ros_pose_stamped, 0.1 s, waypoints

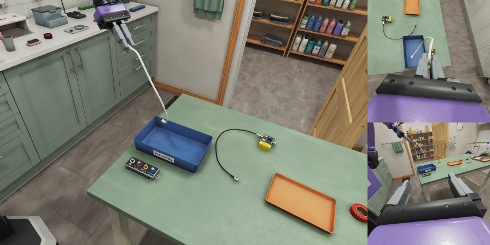R 484 -104 334, 4 100 -7, 100 -4 8, 94. L 308 632 423, 69 1 -73, 1 -100 0, 12. Camera 916 178 720, -48 62 -62, 75 66 8
right_pose: {position: {x: 0.4841, y: -0.1039, z: 0.3342}, orientation: {x: -0.508, y: -0.526, z: -0.510, w: 0.453}}
right_gripper: {position: 0.0940}
left_pose: {position: {x: 0.3082, y: 0.6321, z: 0.4230}, orientation: {x: -0.929, y: -0.003, z: -0.370, w: 0.002}}
left_gripper: {position: 0.0124}

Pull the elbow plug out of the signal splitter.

right_pose: {position: {x: 0.4840, y: -0.1040, z: 0.3343}, orientation: {x: -0.508, y: -0.526, z: -0.510, w: 0.453}}
left_pose: {position: {x: 0.3077, y: 0.6315, z: 0.4236}, orientation: {x: -0.929, y: -0.001, z: -0.370, w: 0.000}}
left_gripper: {position: 0.0000}
